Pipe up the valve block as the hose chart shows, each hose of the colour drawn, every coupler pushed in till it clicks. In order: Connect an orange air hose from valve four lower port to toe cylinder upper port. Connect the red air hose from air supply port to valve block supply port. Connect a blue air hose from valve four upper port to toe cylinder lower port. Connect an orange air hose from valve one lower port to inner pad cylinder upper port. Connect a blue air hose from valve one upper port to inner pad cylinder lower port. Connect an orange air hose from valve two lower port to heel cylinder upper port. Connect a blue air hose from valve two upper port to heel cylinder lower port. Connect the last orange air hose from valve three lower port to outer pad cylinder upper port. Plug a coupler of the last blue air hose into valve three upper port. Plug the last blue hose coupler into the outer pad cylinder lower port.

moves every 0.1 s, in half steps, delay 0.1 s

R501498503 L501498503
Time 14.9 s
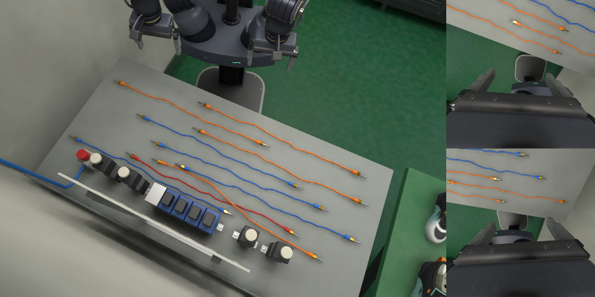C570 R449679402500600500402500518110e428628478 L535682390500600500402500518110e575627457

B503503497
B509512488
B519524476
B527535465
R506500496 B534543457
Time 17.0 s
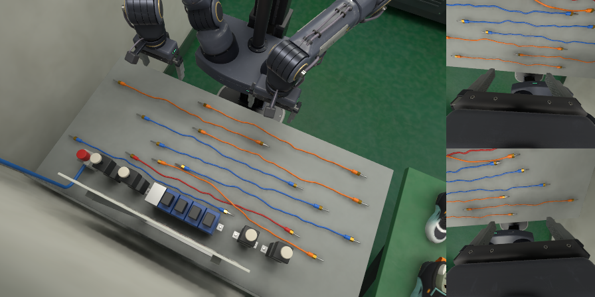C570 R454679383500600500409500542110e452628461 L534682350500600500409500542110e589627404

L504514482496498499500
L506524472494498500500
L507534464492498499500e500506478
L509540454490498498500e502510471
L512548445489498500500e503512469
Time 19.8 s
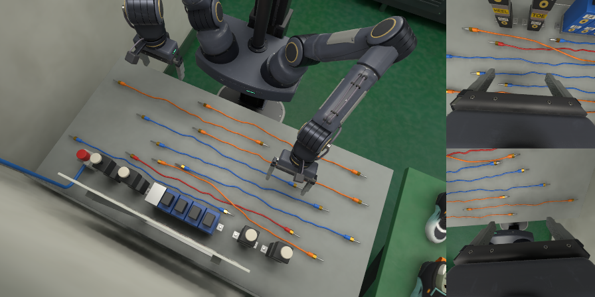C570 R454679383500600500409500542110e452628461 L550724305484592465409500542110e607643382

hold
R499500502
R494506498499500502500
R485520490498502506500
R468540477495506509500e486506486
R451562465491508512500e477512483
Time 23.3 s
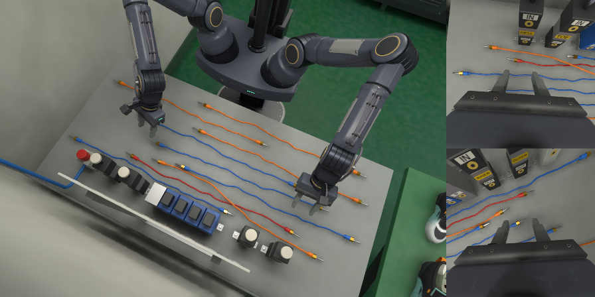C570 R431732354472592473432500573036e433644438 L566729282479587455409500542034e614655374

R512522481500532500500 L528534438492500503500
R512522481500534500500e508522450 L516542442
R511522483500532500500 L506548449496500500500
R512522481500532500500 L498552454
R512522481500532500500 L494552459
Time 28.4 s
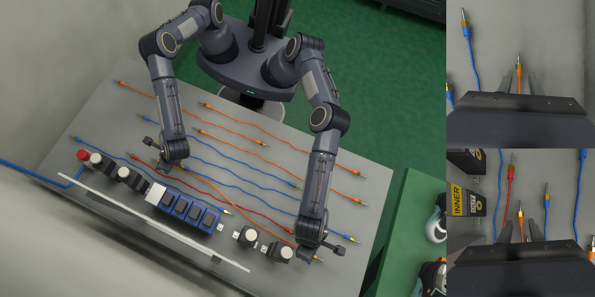C570 R443754334464592513532500595035e450671399 L576755253528592471444491418034e577684345

hold
hold
R496500505499504502500 L500496506499510497480e514494503
R493502506499506502500 L497494507499522497500
L497492507498530495500
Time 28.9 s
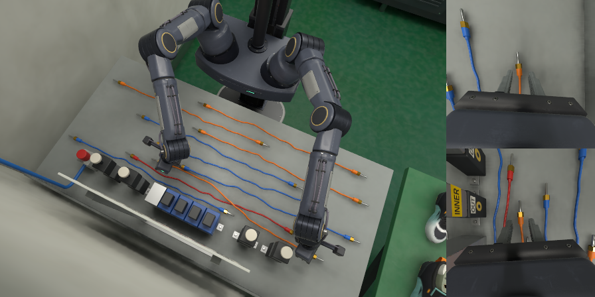C570 R442754334463592513534500594035e450671399 L576754253527591470440492420034e578684345

L495492509498532495500
L495492509498534495500
L495492509498534495500
L495492509497534497500
L495492509497534497500
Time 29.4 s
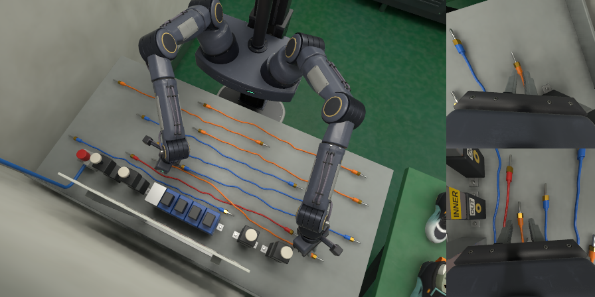C570 R442755335463592513534500594035e450671399 L574753254520590460417493444014e586675349

L496492509497534497500
L495494509497532497500
L497492507495532496500
L495494509495534496500
L495492509495534496500
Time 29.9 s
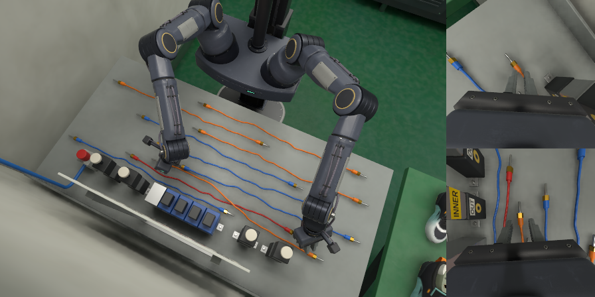C570 R442755335463592513534500594035e450671399 L573752256510587452404495472014e593670353

L495494509497534497500
L495492507495534496500
L495492509494534498500
L493492508494534498500e537510510
L497492507494534498500
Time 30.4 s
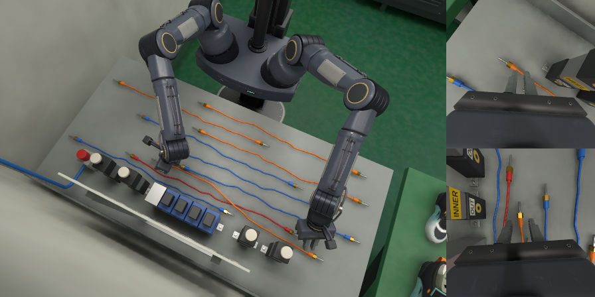C570 R442755335463592513534500594035e450671399 L572750257497585448400497502014e601669356

L496494509494534498500
L495492509496534499500
L493492508496534499500
L495494507494532500500
L495494507494530500500
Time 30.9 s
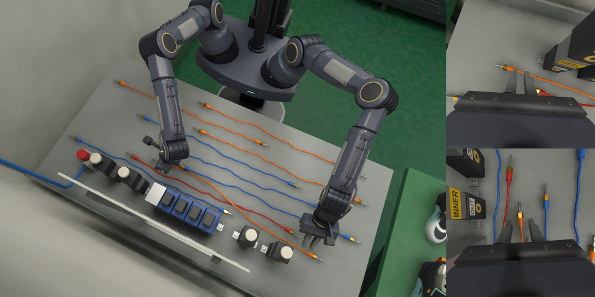C570 R442755335463592513534500594035e450671399 L571749259483584448404499529014e608672358

L497494507496524500500
hold
L499498504500504500500
hold
hold
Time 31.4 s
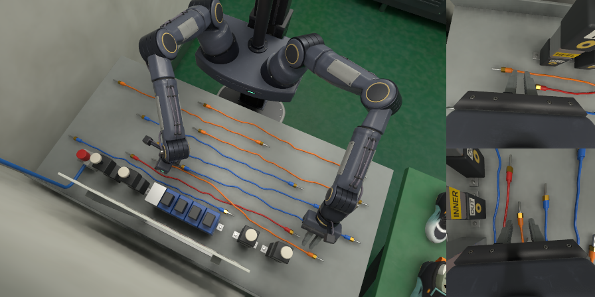C570 R442755335463592513534500594035e450671399 L571749259476582449409500542014e613675359

hold
L502498501500490500520
L503500499503478499500
L501502498504470500500
L501502498504468500500
L505502498504466500500
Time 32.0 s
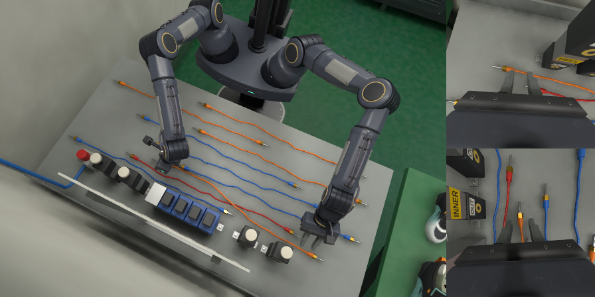C570 R442755335463592513534500594035e450671399 L571750259484584447404499527034e607671357

L505500498504466501500
L503502497506466502500
L503502497506466502500
L503502497506466502500e469506486
L503502497504466500500
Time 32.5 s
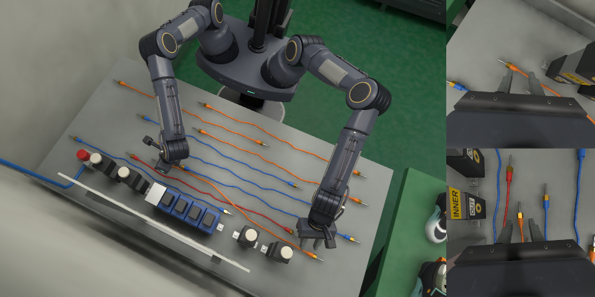C570 R442755335463592513534500594035e450671399 L572751257499586449400497497034e598669355

L503502497504466501500
L503502499504466501500
L505502498506466502500
L503502499505468504500
L503504497503468503500
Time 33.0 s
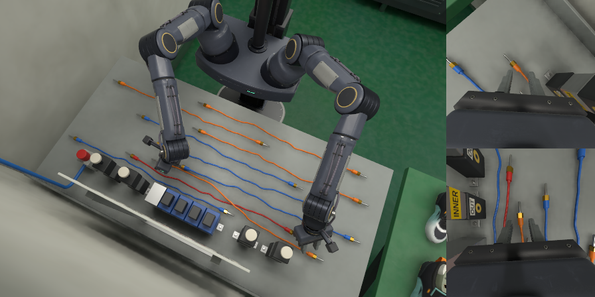C570 R442755335463592513534500594035e450671399 L573752256512588454405497470034e591671352

L503502497503466503500
L501502498503466503500
L503502497503466503500
L503504497503466503500
L505502498503466503500
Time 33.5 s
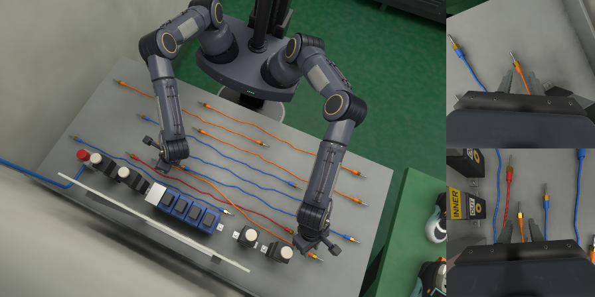C570 R442755335463592513534500594035e450671399 L574753254521590462418495443034e584675349

L503502499502466505500
L505502498502468505500
L503502499501472503500
L501502496501476503500
L500502500502484501500
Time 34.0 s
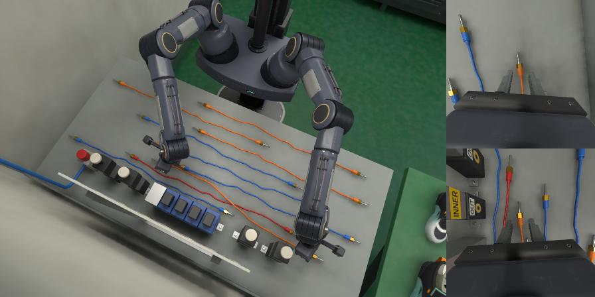C570 R442755335463592513534500594035e450671399 L576754253528592471440493421034e576685345

hold
hold
hold
L499498504
hold
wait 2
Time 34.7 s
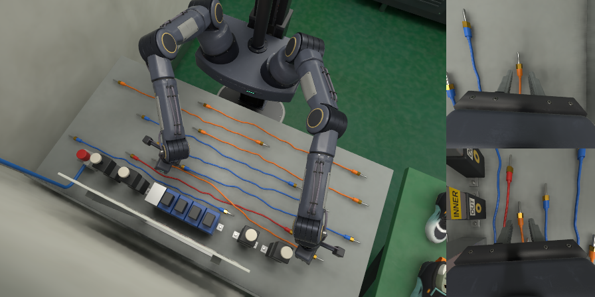C570 R442755335463592513534500594035e450671399 L576755253529592473444494418034e576686344

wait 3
R499498502500502500500 L498496506499512497480
L496494509499522497500
L496492509497530497500e531470509
L495492509497534497500
L490490509498536495500
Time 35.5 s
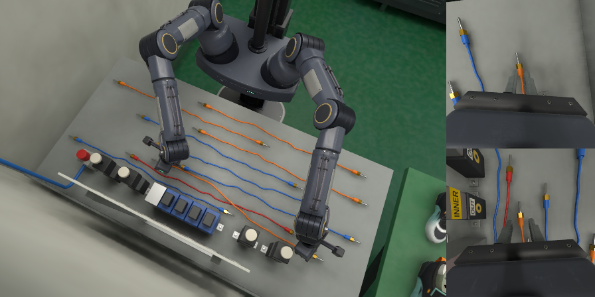C570 R442755334463592514535500594035e450671398 L575754254525591467428494430014e581679347

L496490509496534494500
L496494509495532496500
L496494509497534497500
L495492507497534497500
L495492507495534496500
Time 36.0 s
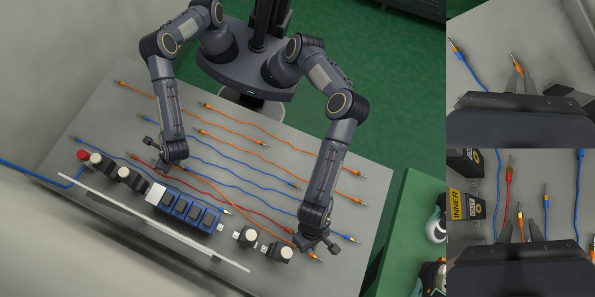C570 R442755335463592514535500594035e450671398 L574753255517589458411496455014e588672350

L495492509495532496500
L495492509497534497500
L495492509497534497500
L497494507494532498500
L495492507494534498500
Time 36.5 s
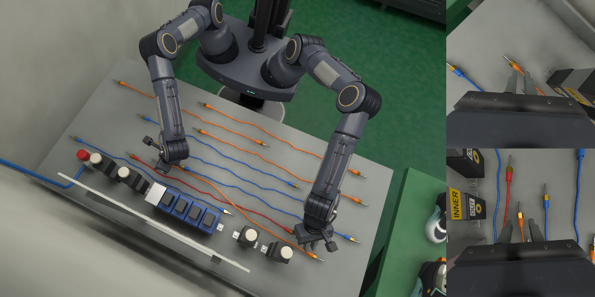C570 R442755334463592514535500594035e450671398 L573751257507587451402497481014e593670353

L495492509494534498500
L495492509496534499500
L495492509496534500500e540512509
L495492507494532500500e540516507
L495494507494534500500
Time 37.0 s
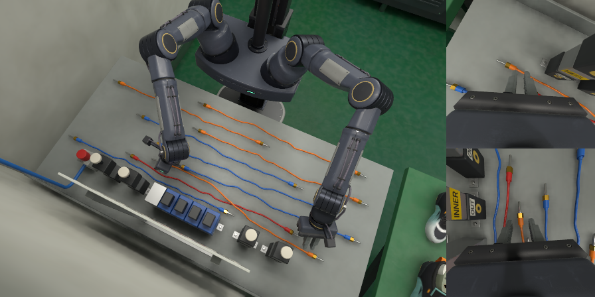C570 R442755334463592514535500594035e450671398 L572750258492585448401498512014e602669356

L495494509496534499500
L496494509496532499500
L495492507496528500500
L495494507496524500500
L496496505497514501500
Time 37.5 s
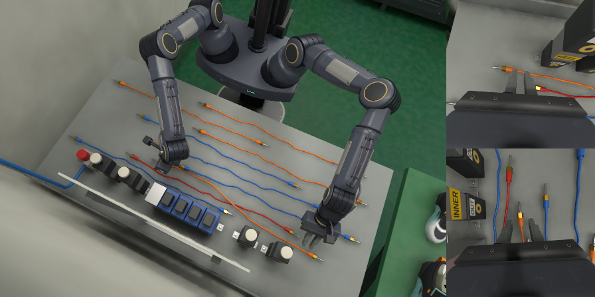C570 R442755334463592514535500594035e450671398 L571749259478583448408500539014e611673358

hold
hold
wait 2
L489510485
L478524468
L474538467
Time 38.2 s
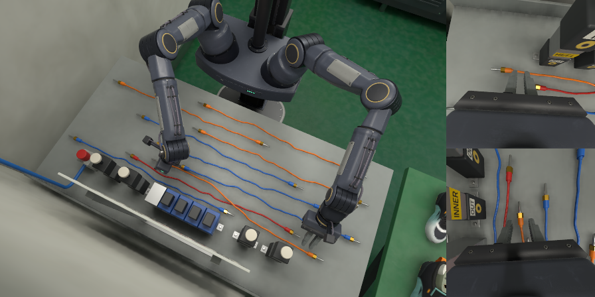C570 R442755335463592514535500594035e450671398 L569750257476582449409500542014e611678356

L481540476
R499498504 L491538490
L498532499
L505522510503500497500
L509514522508500495500
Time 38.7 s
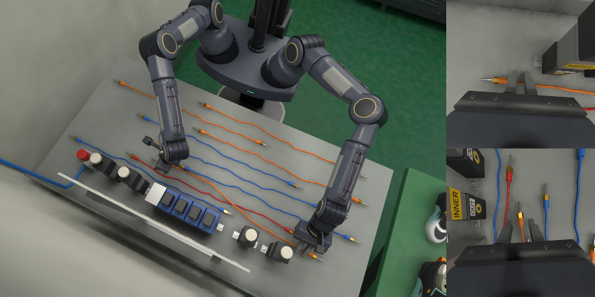C570 R442755334463592514535500594035e450671398 L566760253476582449409500543014e607685352

L512506530511500493500
L513500535513500494500
L514500535513500494500
L513500533513500494500
L509500521
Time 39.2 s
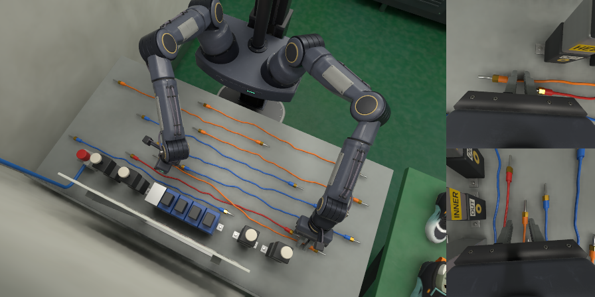C570 R442755335463592514535500594035e450671398 L569762259480588457410500543014e608682353

hold
hold
hold
hold
hold
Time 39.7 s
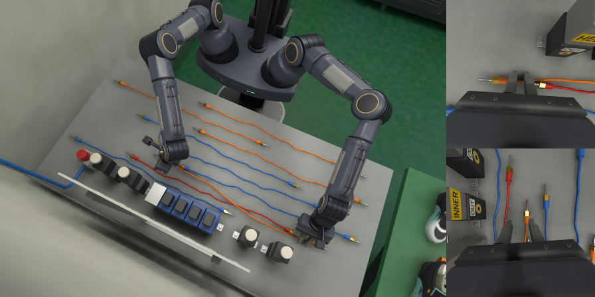C570 R442755335463592514535500594035e450671398 L570762262481590460410500543014e608681354

L499470502500498500520e499494502
L500444500500492500500e496480505
L505446504500480500500
L508470512501468498500
L511484515503460499500
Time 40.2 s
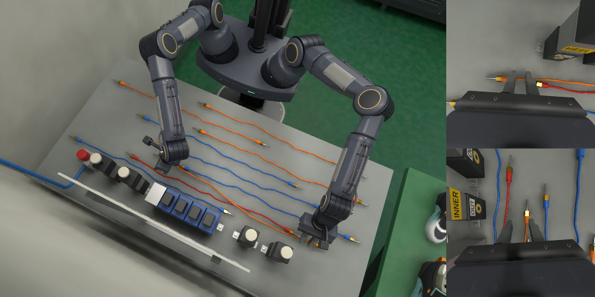C570 R442755335463592514535500594035e450671398 L571754262485590459406500534033e607674356

L511486515502460501500
L514488514502460501500
L516488515500460500500
L513488516501460498500
L513486516502460501500
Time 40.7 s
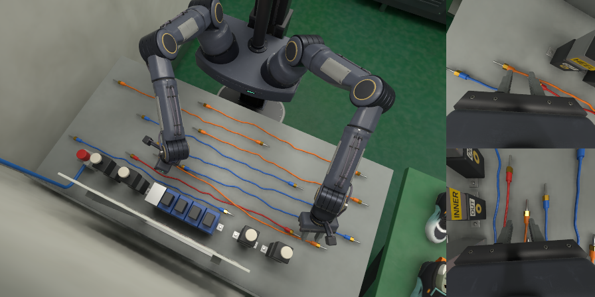C570 R442755334463592514535500594035e450671398 L575751265500590457400500498034e601666358

L512490513502460501500
L512492509502460501500e477498493
L509496504502460501500e475506488
L506500500502460501500e472512483
L506504496501460498500
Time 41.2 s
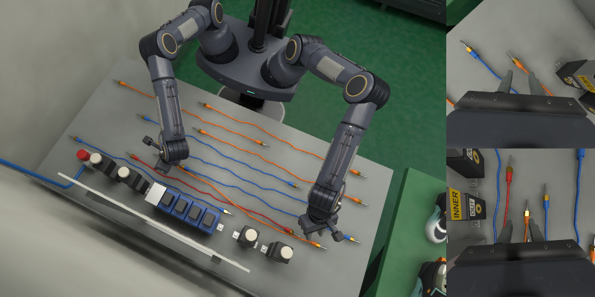C570 R442755335463592514535500594035e450671398 L578750267515591462407499462034e595665356

L504508491500460500500
L502510488502460501500
L502510488502460501500
L502510488502460501500
L502510488500462500500
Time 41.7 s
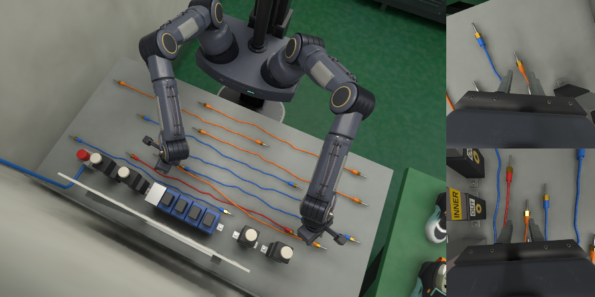C570 R442755334463592514535500594035e450671398 L579753263527592471427500431034e586672350

L503508493500468500500
L501504496500476500500
L501500498500486500500
hold
hold
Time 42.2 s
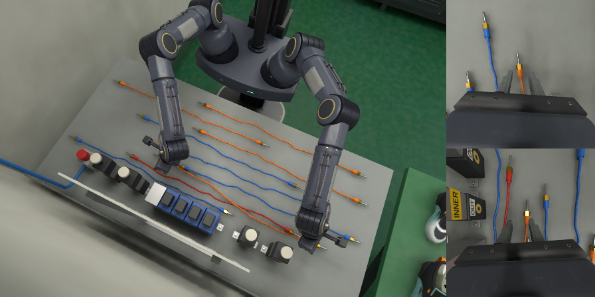C570 R442755334463592514535500594035e450671398 L580754261533592478444500417034e581678347

hold
hold
R499504508500504500494 L499504502500492500494
R501510513500510500500 L499510502500484500500
R500514517500512500500 L499512504500480500500
R500514517500510500500 L500512504500480500500
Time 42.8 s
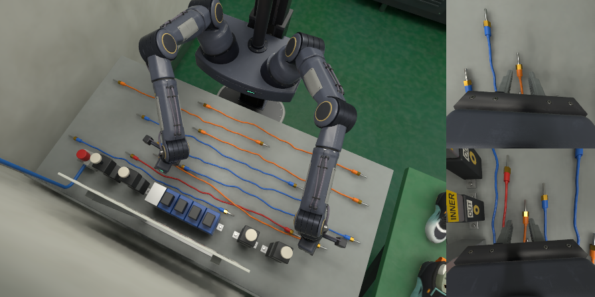C570 R442756336464592515539500592032e450671398 L580756261534592481450500413034e578681346

R498514516500510500500 L500512504500480500500
R499518513500510500500 L499518502498482499500
R501524509 L499524502498488499500
R502528505 L499526502
R500518504 L500516504
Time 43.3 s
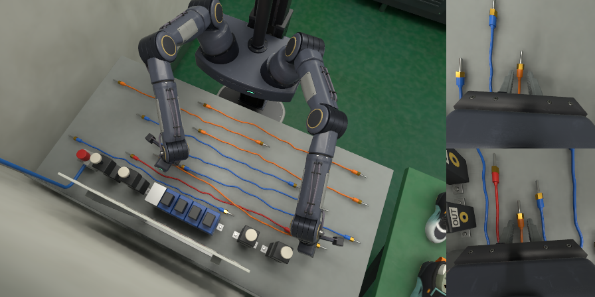C570 R442762339465592518546500589029e450673398 L580761261536592485463500407028e575687344

hold
hold
R499508504500500500472 L500502504502500501472
hold
hold
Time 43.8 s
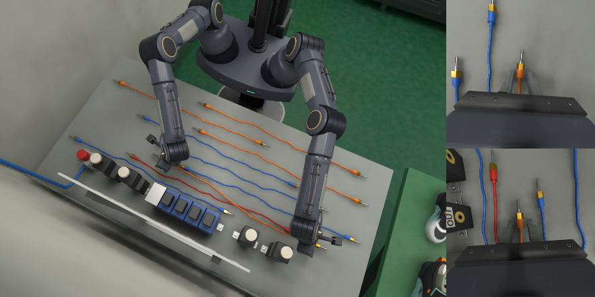C570 R442762339465592518546500589029e450673398 L580762261536592485463500407028e575688344

hold
hold
R497508501 L498502499
hold
hold
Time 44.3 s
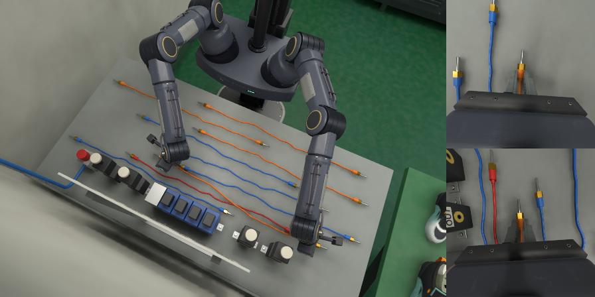C570 R442762339465592518546500589013e450674397 L580762261536592486464500407013e575688344

R504478506 L498474510
R511448511498498499500 L497444518
R515418512498492499500e499454525 L498414529498508499500e527424525
R515408512500484500500e498452529 L497406535500518500500
R512406507500474500500e499452530 L497404537500528500500
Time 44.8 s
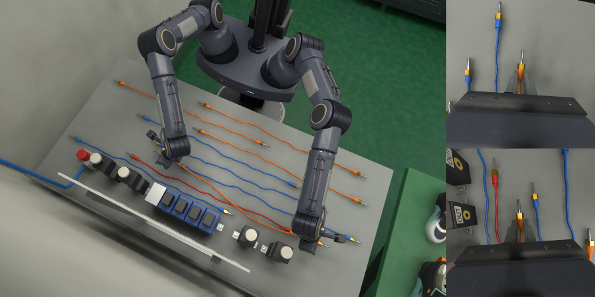C570 R444751340464592516542501591013e450665402 L579751265536592484460500408013e580674349

R511412504500466500500 L497410537500534500500
R509416504500462500500 L496416539500538500500
R509418504500462500500 L494420538500538500500
R510426502500462500500 L490426539502538501500
R513434501502462501500 L486430537502538501500
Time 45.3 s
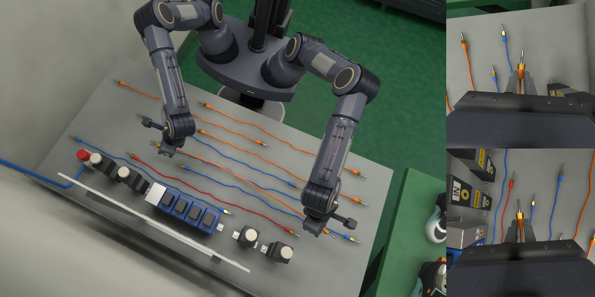C570 R447729341461592504512501599013e450652412 L578729274529592473433499426013e589653363

R517442500500462500500 L481440538500538500500
R520448499500462500500 L478448536500538500500
R522458500500464500500e494486521 L471458536500538500500
R524466498500464500500e494490517 L465466536500540500500
R528476500500462500500e494490517 L458476538500540500500
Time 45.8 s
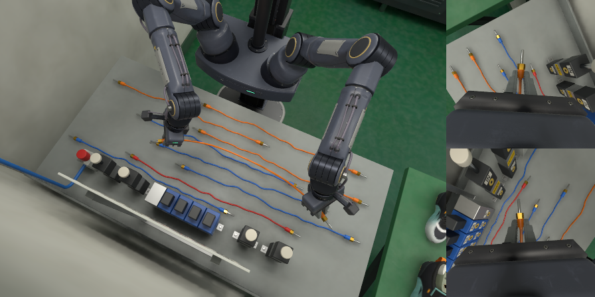C570 R452715340461592491478500598013e449646419 L572715283518592465412499453013e595643375

R530484499500462500500 L456482537500538500500
R533486498500462500500 L452486537500538500500
R533488498500462500500 L452486537500538500500
R532490499500464500500 L452488535500538500500
R530492499500464500500 L452488535500538500500
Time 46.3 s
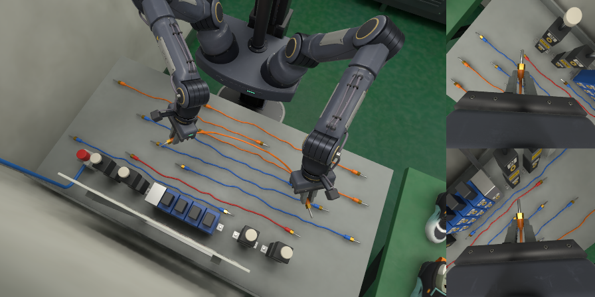C570 R461712339466592479447500585013e449644422 L561711292505592461401500486013e597639382

R531502492498462499500 L447492531500538500500
R527516485499462497500 L446498524500538500500e506506496
R519542473501464498500 L442510512500538500500e503514480
R514568463500464500500 L439520503500536500500
R507586458500470500500e483548455 L442526491500530500500
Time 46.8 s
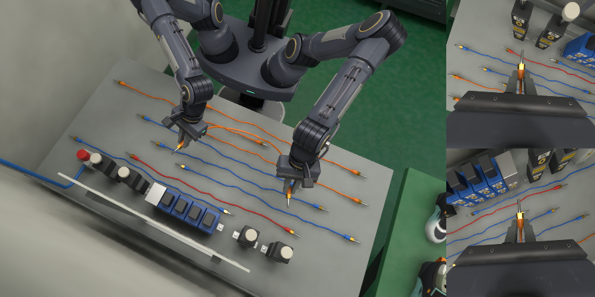C570 R467715335475592470424500564013e447646421 L548711297493592461402500518013e598639382

R502596456500474500500 L446530484500526500500
R497598456498480499500 L451532477500522500500
R495594457498482499500 L455536477500518500500
R493584463498488499500 L464544476500512500500
R490572470498494499500 L476550478500508500500
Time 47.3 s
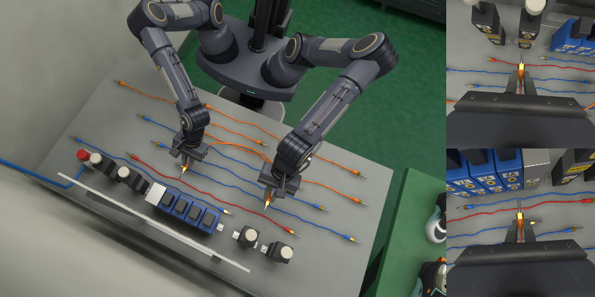C570 R468740323482592465411500546013e444659410 L535720292485592464408500540013e594646371

R490560477e496546471 L486550482
R490546481499498502500e498540476 L489544483
R493528491 L493528491
hold
hold
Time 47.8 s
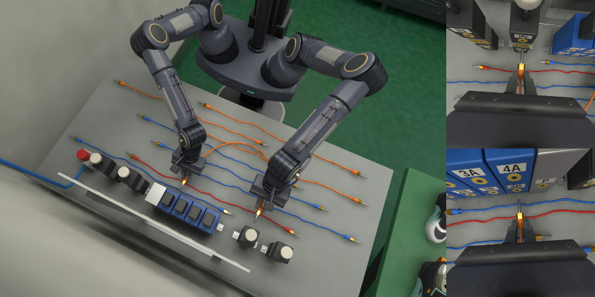C570 R466754317483592464410500543013e444669403 L530732287483592465410500543013e591653363

hold
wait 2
R501498503
R498498495 L497498497
R493498485 L493498485
R490498477 L490498477
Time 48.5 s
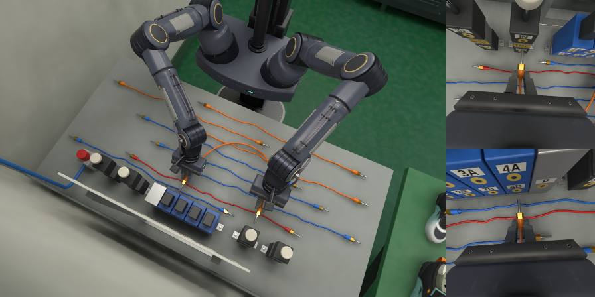C570 R465754317483592464410500543013e444669403 L530732287483592465410500543013e591653363

R488498476 L487498478
R486496474 L486498475
R483496470 L483498470498500499500
R479498464 L481496465
R476498457 L478496457
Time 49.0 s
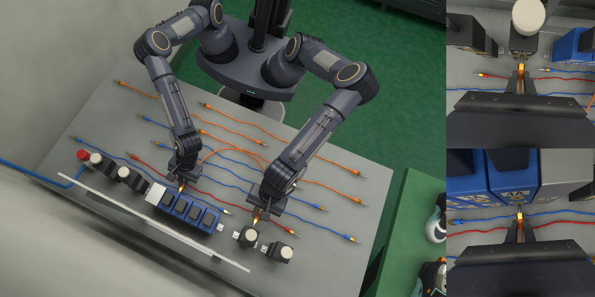C570 R463754310483592465409500543013e446674400 L527732280484592465410500543013e586658358

R477498459 L480496462
R479498466 L483498470
L489498483
hold
R490498488 L492498488
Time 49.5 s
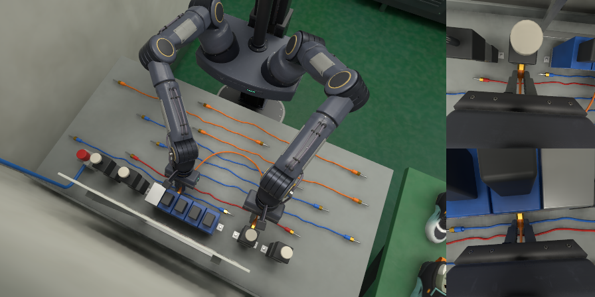C570 R461754306484593467409499543013e448678397 L526732276485593467410501543013e582662355

R496498499 L496498499e515496506
R499498504 L499498504
L499496504
R497498503
hold
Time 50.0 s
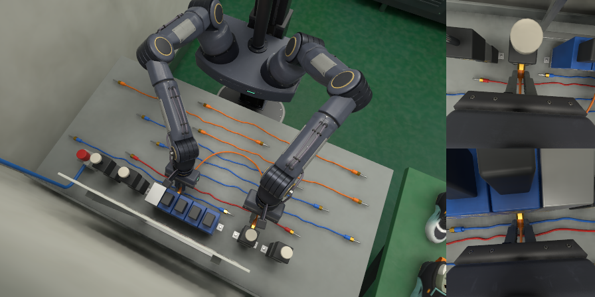C570 R461754306483592465410500543013e447676398 L526732276484592465410501543013e584661356

hold
R497498503497500501513 L497496501497500501513
hold
hold
hold
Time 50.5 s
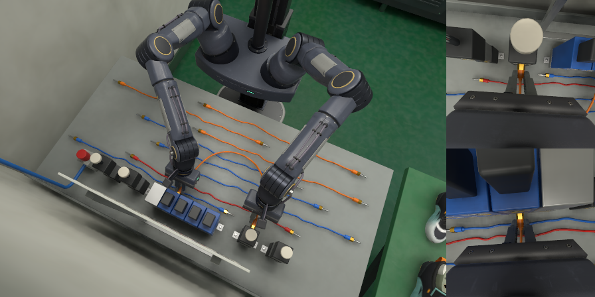C570 R461754306483592464409500543025e446676398 L526732276484592465410501543013e584661356

L499496504499500502500
hold
hold
hold
R503468510 L503474508
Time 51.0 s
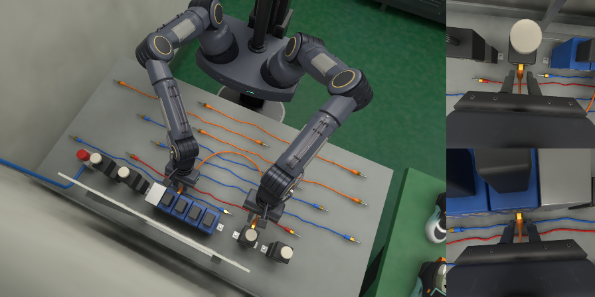C570 R461754306483592464409500542026e447676398 L525731276483592465410500543026e584661356

R504440519500502500508e494472515 L508450518500498500508
R507416537500508500500 L524446539498490499500
R506416558501516498500 L539462560500480500500
R505410572500522500500 L552478567500472500500
R499418577500526500500 L553490558500468500500
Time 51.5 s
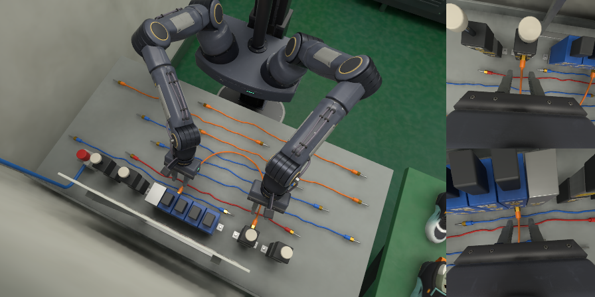C570 R462739313481592465412500548034e445665405 L530723283486592463407500536034e588652363

R489434569501532498500 L542500535500466500500
R478454558501538498500e497464535 L532506512502464501500
R467478541501540498500e497484518 L522508498502466501500
R462494528500540500500e500494506 L520506493500466500500
R459504523500540500500 L521506491500466500500
